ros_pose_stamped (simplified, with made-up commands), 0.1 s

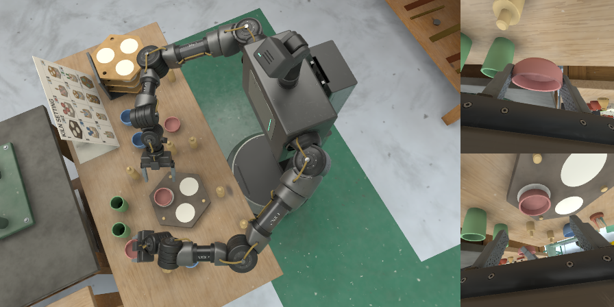R 572 32 139, 21 55 -81, -94 35 0, 100. L 752 255 103, 59 -18 -79, 31 95 1, 73. Base. Camera 420 487 1495, -11 -31 -94, -93 37 -2
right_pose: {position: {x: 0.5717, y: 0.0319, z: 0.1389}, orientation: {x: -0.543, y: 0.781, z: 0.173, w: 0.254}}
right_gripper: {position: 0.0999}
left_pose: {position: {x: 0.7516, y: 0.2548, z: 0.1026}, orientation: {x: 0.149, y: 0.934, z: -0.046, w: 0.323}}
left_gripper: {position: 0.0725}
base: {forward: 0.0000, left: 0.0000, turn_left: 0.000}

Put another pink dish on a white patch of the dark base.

right_pose: {position: {x: 0.5467, y: -0.0253, z: 0.1430}, orientation: {x: -0.549, y: 0.785, z: 0.165, w: 0.234}}
left_pose: {position: {x: 0.6931, y: 0.2337, z: 0.1033}, orientation: {x: 0.224, y: 0.919, z: -0.078, w: 0.315}}
left_gripper: {position: 0.0626}
